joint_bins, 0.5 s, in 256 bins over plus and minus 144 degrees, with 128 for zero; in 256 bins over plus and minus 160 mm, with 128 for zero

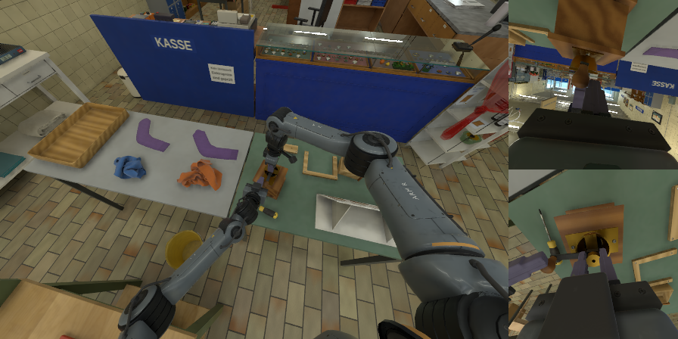R joints 77 32 -91 59 -77 -5 75, 590 -294 179, 0 0 -100, 66 -75 -1, 25. L joints 38 4 -78 75 7 -29 44, 543 -213 183, 65 -63 -42, 69 72 0, 0. Torso joints 577. Base. Camera 222 -29 876, 48 -22 -85, -42 -91 0

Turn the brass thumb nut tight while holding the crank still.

128 128 127 129 129 129 183 0 128 128 128 128 128 128 128 1 129 128 128 128
